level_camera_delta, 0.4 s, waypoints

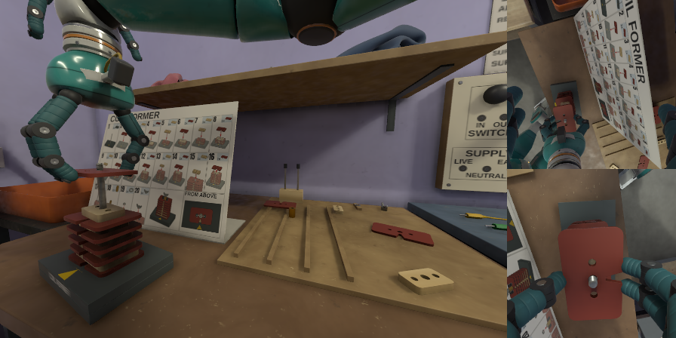R -218 22 241, -1 100 -4, -45 -4 -89, 50, tips 0 -32 145, 12 35 146, -12 35 146. L -319 -219 361, 4 99 14, 59 -14 79, 126, tips 0 75 145, 12 -74 147, -12 -74 147. Base. Head -3 6. Camera 181, 0 10 100, 100 0 0

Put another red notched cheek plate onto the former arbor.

R500525500500500500485t500523493i500480496m500481496 L500500500 B500500500 E500501
